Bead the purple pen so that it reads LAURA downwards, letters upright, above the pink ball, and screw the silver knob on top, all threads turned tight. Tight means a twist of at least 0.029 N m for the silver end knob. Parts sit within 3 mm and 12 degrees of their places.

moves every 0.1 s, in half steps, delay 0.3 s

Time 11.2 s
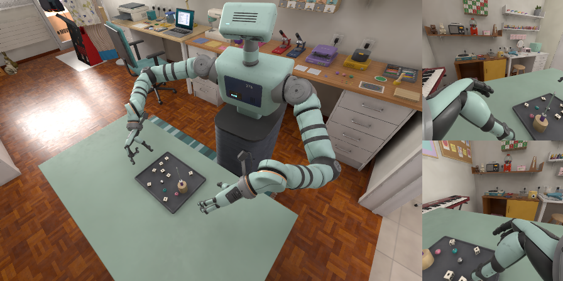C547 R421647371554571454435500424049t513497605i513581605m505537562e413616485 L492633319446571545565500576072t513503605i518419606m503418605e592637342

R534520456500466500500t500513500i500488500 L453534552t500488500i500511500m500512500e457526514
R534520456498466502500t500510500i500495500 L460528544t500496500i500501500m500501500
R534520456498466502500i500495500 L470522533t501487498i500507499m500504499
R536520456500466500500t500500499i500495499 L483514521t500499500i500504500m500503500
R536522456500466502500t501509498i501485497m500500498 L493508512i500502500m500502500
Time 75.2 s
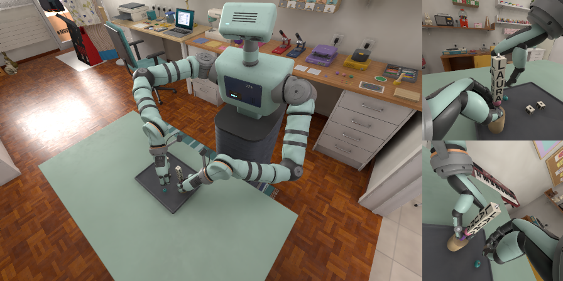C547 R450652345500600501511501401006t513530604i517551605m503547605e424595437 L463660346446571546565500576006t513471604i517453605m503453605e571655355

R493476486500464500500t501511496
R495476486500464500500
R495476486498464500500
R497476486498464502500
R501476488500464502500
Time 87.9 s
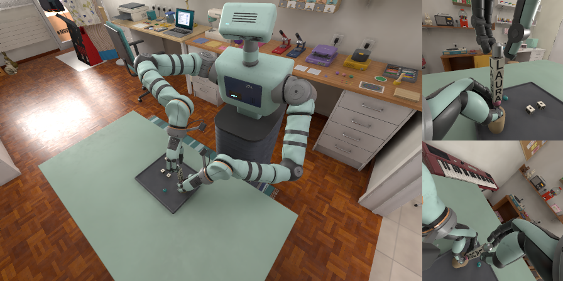C547 R464632347499600502473501404022t513522605i518557605m503557605e432578431 L463660346446571546565500576006t513471604i518453605m504453605e571655355

R500502500498390496500
R500504500500390496500
R502502502500398498500
R504500502500436498500
R504496502500476500500t500503500i500497500m500498500
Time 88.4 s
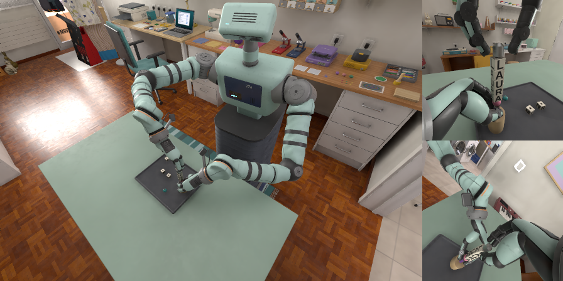C547 R463631347499600501570501428022t513522605i518557605m503557605e426596433 L463660346446571546565500576006t513471604i518453605m504453605e571655355

Rt500506500i500495500m500496500
R500500506500500500500m500496500
Rt500505500i500495500m500496500
R502504502500502500500t500504500i500495500m500496500
Rm500496500
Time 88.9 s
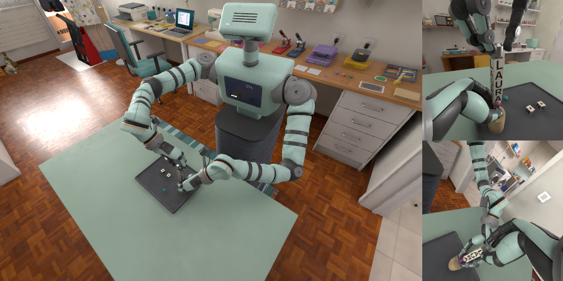C547 R463631347500600500592500461018t513524605i518555605m503555605e433600425 L463660346446571546565500576006t513471604i518453605m504453605e571655355

Rt500502499i500499499m500501500
Rt500506498i500497499m500500499
Ri500496498
Rt500507498i500495498m500498499
hold
R502500504500526500500t501507498i499495499
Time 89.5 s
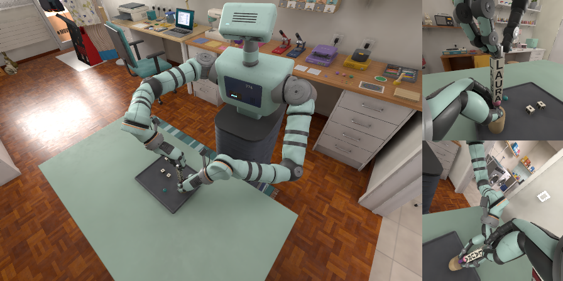C547 R463631347500600500592500460009t513529604i518551605m503551605e433600425 L463660346446571546565500576006t513471604i518453605m504453605e571655355

R502500504500570500500i499495499
R502500504500598502500t502508498i499494499e461460552
R502500502498608500500t502509497i499493497m501498499
R504500502498610500500t502510496m501497499
R506500500498608500500t502511496i500492497
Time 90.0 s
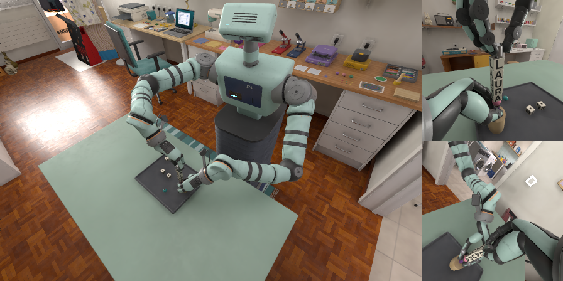C547 R463631347499600501573501431007t513530604i518550605m503550604e429599429 L463660346446571546565500576006t513471604i518453605m504453605e571655355

R504500500498608500500i500493498
R502500500498610500500
R502500500500610502500
R502500498500610504500
R502500498500610504500
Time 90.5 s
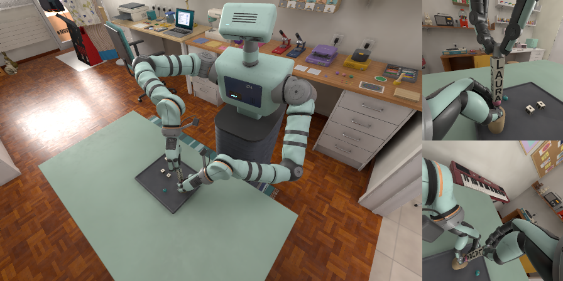C547 R464631347501600501478501402007t513531604i518549605m504550604e429581434 L463660346446571546565500576006t512471604i518453605m504453605e571655355

R502500500500610502500e609460442
R502498502500586502500t501505499i499496499m500498500
R502498502502542504500t500499500i500500501m500499500
R500500504502512502500i500501500m500501500
R500500504t500499500i500502500m500502500
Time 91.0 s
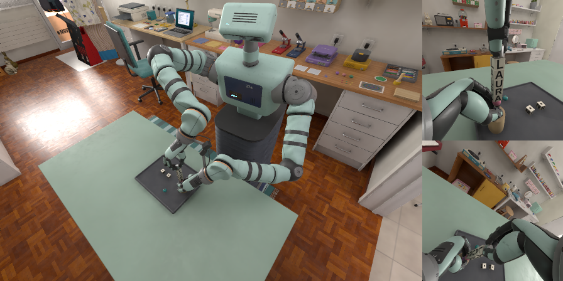C547 R464631346501600500405501468007t513531604i518549605m504550604e451567420 L463660346446571546565500576006t512471604i518453605m504453605e571655355

R500500504500474500500t500499499i500502499m500503499
R502500504500428500500t500498500i500503500m500503500
R500502504500400500500t500494500i500506500m500505500
R500502506500392500500i500505500m500503501
R500502506500390498500m500502501
